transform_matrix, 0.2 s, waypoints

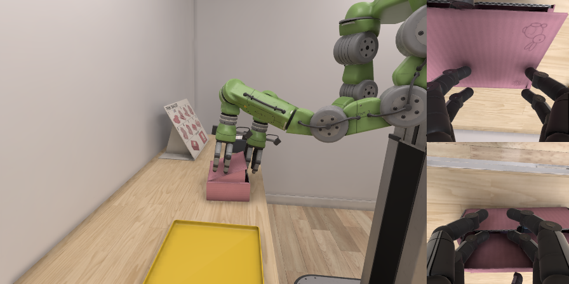R 462 -57 70, 19 2 -98, -7 100 0, 25, tips 18 -21 146, 18 21 147, -18 22 146, -18 -22 146. L 566 29 109, 14 1 -99, -8 100 0, 76, tips 19 46 146, 18 -46 146, -18 -46 147, -18 46 146. Base. Camera 497 867 418, 11 -96 -26, -99 -12 1
right matrix: -0.979 -0.074 0.191 0.462 -0.073 0.997 0.017 -0.057 -0.192 0.002 -0.981 0.070; gripper: 0.025; thumb: 0.018 -0.021 0.146; index: 0.018 0.021 0.147; middle: -0.018 0.022 0.146; ring: -0.018 -0.022 0.146
left matrix: -0.987 -0.078 0.142 0.566 -0.077 0.997 0.009 0.029 -0.143 -0.002 -0.990 0.109; gripper: 0.076; thumb: 0.019 0.046 0.146; index: 0.018 -0.046 0.146; middle: -0.018 -0.046 0.147; ring: -0.018 0.046 0.146
base: 0.000 0.000 0.000

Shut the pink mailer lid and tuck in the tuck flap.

right matrix: -0.954 -0.073 0.291 0.453 -0.070 0.997 0.020 -0.057 -0.292 -0.001 -0.957 0.088
left matrix: -0.988 -0.072 0.137 0.564 -0.071 0.997 0.014 0.030 -0.138 0.004 -0.990 0.104; gripper: 0.077; thumb: 0.018 0.046 0.146; index: 0.018 -0.046 0.147; middle: -0.018 -0.046 0.146
